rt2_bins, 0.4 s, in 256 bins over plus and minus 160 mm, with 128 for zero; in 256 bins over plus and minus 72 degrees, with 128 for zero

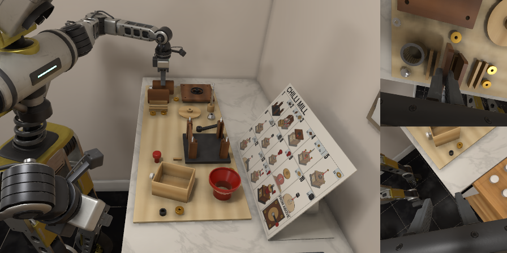R 397 -282 220, 5 50 -86, 100 -9 0, 42. L 249 519 99, 0 0 -100, 34 -94 0, 7. Camera 647 -587 706, -19 79 -58, 96 27 6

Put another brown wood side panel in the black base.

0 128 128 128 128 128 128 158 140 118 178 128 128 120 255
